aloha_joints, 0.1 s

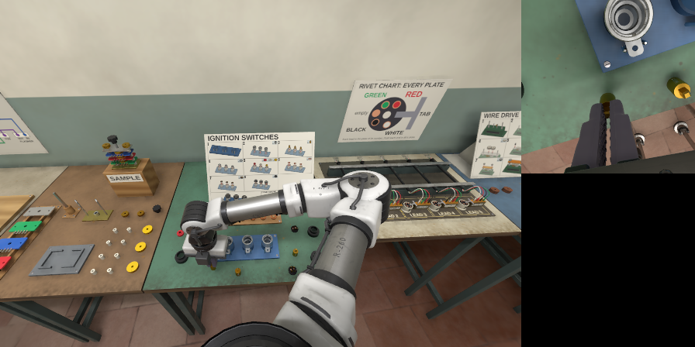R joints 43 92 -106 132 -100 76 -84, 566 129 55, 1 0 -100, -11 -99 0, 6. Torso joints 685. Base. Camera 254 -4 684, 75 -4 -66, -5 -100 0
[0.747, 1.608, -1.857, 2.301, -1.750, 1.331, -1.459, 0.05, 0.685, 0.000, 0.000, 0.000]

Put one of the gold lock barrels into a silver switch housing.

[0.777, 1.644, -1.775, 2.282, -1.653, 1.365, -1.550, 0.00, 0.686, 0.000, 0.000, 0.000]
